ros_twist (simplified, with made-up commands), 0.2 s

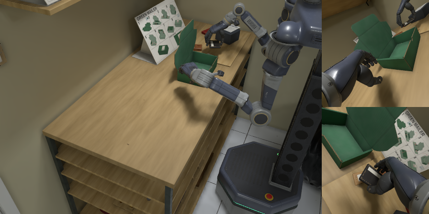R 475 -255 917, 2 -1 -100, 90 44 1, 64, tips 16 9 125, 21 92 128, 4 84 126, -12 84 122, -28 89 109. L 483 151 914, 34 -36 -87, -59 63 -50, 45, tips 15 -17 124, 21 -77 125, 4 -77 125, -13 -78 121, -28 -80 109. Base. Camera 68 1361 1762, 33 -70 -64, -90 -43 0

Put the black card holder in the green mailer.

right_twist: {linear: {x: -0.008, y: 0.179, z: 0.017}, angular: {x: 0.00, y: 0.00, z: 1.14}}
right_gripper: {position: 0.049}
right_thumb: {thumb_x: 0.000, thumb_y: 0.000, thumb_z: 0.000}
right_index: {index_x: 0.000, index_y: 0.000, index_z: 0.000}
right_middle: {middle_x: 0.000, middle_y: 0.000, middle_z: 0.000}
right_ring: {ring_x: 0.000, ring_y: 0.000, ring_z: 0.000}
right_little: {little_x: 0.000, little_y: 0.000, little_z: 0.000}
left_twist: {linear: {x: 0.000, y: 0.000, z: 0.000}, angular: {x: 0.00, y: 0.00, z: 0.00}}
left_gripper: {position: 0.046}
left_thumb: {thumb_x: 0.000, thumb_y: 0.000, thumb_z: 0.000}
left_index: {index_x: 0.000, index_y: 0.000, index_z: 0.000}
left_middle: {middle_x: 0.000, middle_y: 0.000, middle_z: 0.000}
left_ring: {ring_x: 0.000, ring_y: 0.000, ring_z: 0.000}
left_little: {little_x: 0.000, little_y: 0.000, little_z: 0.000}
cmd_vel: {linear: {x: 0.000, y: 0.000}, angular: {z: 0.00}}
